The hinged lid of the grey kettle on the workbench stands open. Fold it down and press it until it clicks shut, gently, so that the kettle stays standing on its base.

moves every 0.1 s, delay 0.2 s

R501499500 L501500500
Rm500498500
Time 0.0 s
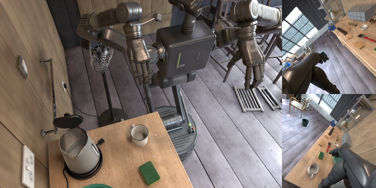C549 R500640400500600500532500405096t515488623i521606624m504606625r487607622l472604602e439631464 L588635387500600500468500595096t515512623i521394624m504394625r487393622l472396602e641618452

Ri498500500m500481499r500489501l500498501
Ri496500500m500456485r500458494l502476507 L502499500
R502499500i495500500m502445462r502437467l506446496
Rm502459456r503449447l507439468
Ri498500500m502482469r502477457l505461455
Rl501489465
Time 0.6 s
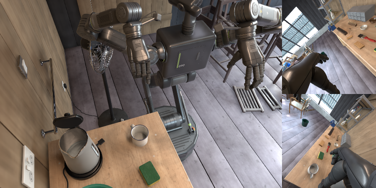C549 R500640400501600500532500405076t515488623i517605624m505553599r488550603l476563606e438631464 L588635387500600500468500595096t515512623i521394624m504394625r487393622l472396602e641618452

Rm500499494r500500496l500500486
Ri500499500m500500495r500501495l500501493
R496500499499503499500t500506501i500494501
R488501498498507498500t500511501i500489501
R479502497497511497500t500512501i500485501r500500499
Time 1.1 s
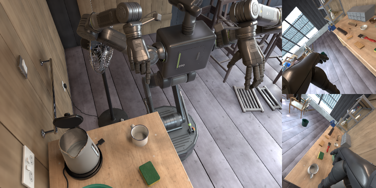C549 R500640400501600500532500405071t515488623i516604624m506543575r490540568l478539561e439631464 L588635387500600500468500595096t515512623i521394624m504394625r487393622l472396602e641618452

R472503496495514496500t500513500i500486500
R468503495495517495500t500513500i500487500
R467503495495518495500t500513500i500489500
R468504495495517495500t500506500i500495500
R469504495494517495500t500504500i500496500e491524507
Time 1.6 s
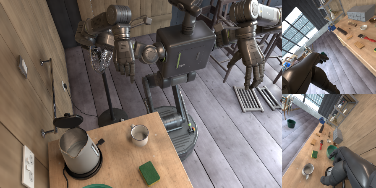C549 R487642397508599492508492401041t515508624i516583625m506543574r490540566l478539559e433640466 L588635387500600500468500595096t515512623i521394624m504394625r487393622l472396602e641618452

R469504495494518495500t500503500
R468504495495518496500
R468505494495517496500t499500500
R469505494495517495500t500507499i500491499m500500499r500500499l501500499
R469505494495518495500t500502500i499500500m500500501r501500500l501500500
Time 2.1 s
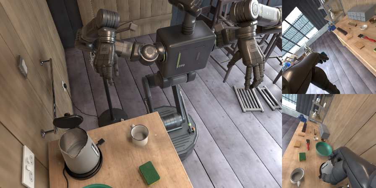C549 R470644394513597479476483404031t515514624i516577625m506543574r490540566l478539559e429652469 L588635387500600500468500595096t515512623i521394624m504394625r487393622l472396602e641618452

R469504494495518495500t501507500i500495500m500500499r500500499
R469505494495517496500t500498500i500504500m500500501r500500501l500500501
R469506494494517496500t500498500i500503500
R469506493494518495500
R469507492495518495500
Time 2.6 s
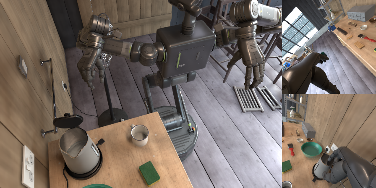C549 R455647390514594468449479416024t515519624i515573625m506543574r490540566l479539559e428658476 L588635387500600500468500595096t515512623i521394624m504394625r487393622l472396602e641618452

R470507492495517495500r500500499
R471508492495517495500
R471509491494518495500
R472510490494518495500
R475512489495517495500
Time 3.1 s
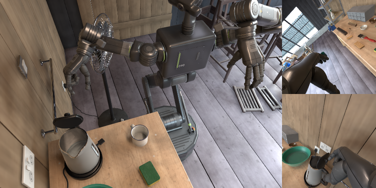C549 R436651385511588454422479441029t515516624i515577625m506543575r490540566l479539560e428660483 L588635388500600500468500595096t515512623i521394624m504394625r487393622l472396602e641618452

R478513488496515496500
R485514489496513497500e498504494
R491513490496511497500e498504493
R497509492498507498500
hold
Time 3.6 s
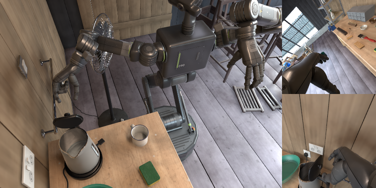C549 R424658379504583445408482466029t515516624i515577625m506543575r490540566l479539560e428660482 L588635387500600500468500595096t515512623i521394624m504394625r487393622l472396602e641618452

R502500499500501500500
hold
hold
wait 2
R502498499
R502497499
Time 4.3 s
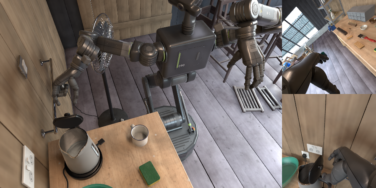C549 R423660378503582443406483471029t515516624i515577625m506543575r490540566l479539560e428660481 L588635388500600500468500595096t515512623i521394624m504394625r487393622l472396602e641618452

hold
hold
R502500499
R501507494
R501515488
R501520484501500501500
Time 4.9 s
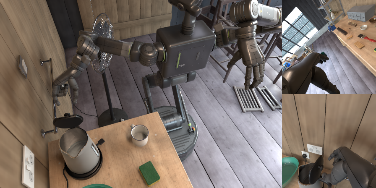C549 R424660378503582443406483471029t515516624i515577625m506543575r490540566l479539560e428660480 L588635387500600500468500595096t515512623i521394624m504394625r487393622l472396602e641618452

R501520484t500503500i500498500
R502516488501500500500t500508500i500492500
R502510492t500512500i500489500
R501505496t500511500i500489500
Rt500510500i500490500
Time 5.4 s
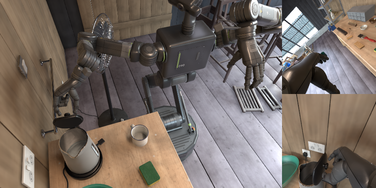C549 R424669371502583444406483470025t515519624i515575625m506543575r490540566l479539560e427661477 L588635387500600500468500595096t515512623i521394624m504394625r487393622l472396602e641618452

Rt500502499i500496499m500500499l500500499
R502500499t500501499i500496499m500500497r500500497l501500497
Rt501505499i501493498
Rm500500497r500500497l501500497
Rm500500497r500500497l500500498
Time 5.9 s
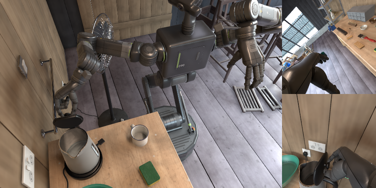C549 R423671370502583444406483471010t515529624i515565625m506544573r490540565l479539559e427661477 L588635387500600500468500595096t515512623i521394624m504394625r487393622l472396602e641618452

Rt500503499i500495499m500500497l500501498
Rt500502499m500500497r500501498
R502498498501500501500l500501499
R503498493503499501500
R505498487505498500500
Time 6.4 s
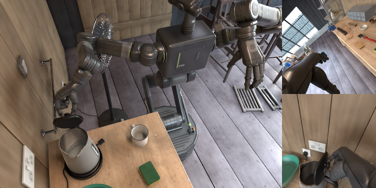C549 R423671370502583444406483470008t515531624i515565625m506544569r490540561l479539555e427661477 L588635387500600500468500595096t515512623i521394624m504394625r487393622l472396602e641618452

R506499482506497500500
R507501478507496500500
R506504477508496500500
R506507478508497500500e501509465
R506509480508497500500e502512466
